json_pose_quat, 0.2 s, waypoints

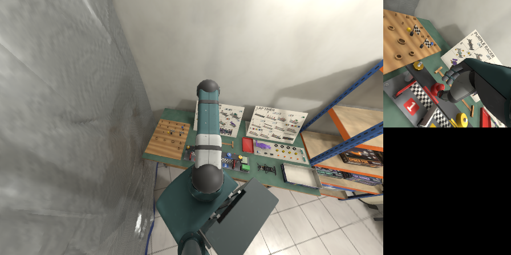R 315 -224 155, -1 -4 -100, 76 -65 2, 27, tips 15 26 124, 24 68 125, 6 68 125. Base. Camera -4 125 1053, 45 -38 -81, -65 -76 0
{"arm": {"position": [0.315, -0.224, 0.155], "rotation": [0.016, 0.909, 0.416, -0.012], "gripper": 0.027, "thumb": [0.015, 0.026, 0.124], "index": [0.024, 0.068, 0.125], "middle": [0.006, 0.068, 0.125]}, "base": [0.000, 0.000, 0.000]}

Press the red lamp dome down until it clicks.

{"arm": {"position": [0.325, -0.231, 0.166], "gripper": 0.028, "thumb": [0.015, 0.025, 0.124]}}
